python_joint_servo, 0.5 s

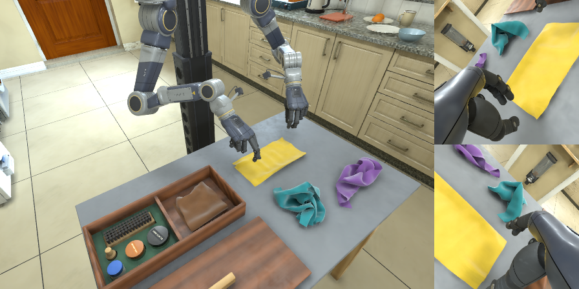R joints 66 25 -94 110 10 -67 23, 463 -116 88, 8 2 -100, 97 24 9, 96, tips 15 -11 123, 22 104 125, 5 99 126, -10 40 66, -22 40 59. L joints 80 36 -106 114 29 -58 10, 429 134 88, 7 -4 -100, -88 47 -8, 26, tips 15 -26 124, 23 -67 125, 6 -67 125, -10 -40 66, -22 -39 59. Torso joints 635. Base. Camera 954 -519 654, -65 39 -65, 53 85 -3
right.servo_j([1.157, 0.438, -1.642, 1.914, 0.179, -1.167, 0.408])
right.gripper.move(0.096)
right.move_thumb(0.015, -0.011, 0.123)
right.move_index(0.022, 0.104, 0.125)
right.move_middle(0.005, 0.099, 0.126)
right.move_ring(-0.010, 0.040, 0.066)
right.move_little(-0.022, 0.040, 0.059)
left.servo_j([1.402, 0.637, -1.856, 1.985, 0.507, -1.019, 0.168])
left.gripper.move(0.026)
left.move_thumb(0.015, -0.026, 0.124)
left.move_index(0.023, -0.067, 0.125)
left.move_middle(0.006, -0.067, 0.125)
left.move_ring(-0.010, -0.040, 0.066)
left.move_little(-0.022, -0.039, 0.059)
torso.move(0.635)
base.move(0.000, 0.000, 0.000)

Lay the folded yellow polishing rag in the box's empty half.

right.servo_j([1.093, 0.497, -1.604, 1.883, 0.292, -1.135, 0.328])
right.gripper.move(0.078)
right.move_thumb(0.015, 0.004, 0.125)
right.move_index(0.024, 0.092, 0.126)
right.move_middle(0.006, 0.094, 0.125)
right.move_little(-0.021, 0.040, 0.059)
left.servo_j([1.394, 0.655, -1.795, 1.969, 0.543, -1.012, 0.157])
left.move_middle(0.006, -0.068, 0.125)
left.move_little(-0.021, -0.040, 0.059)
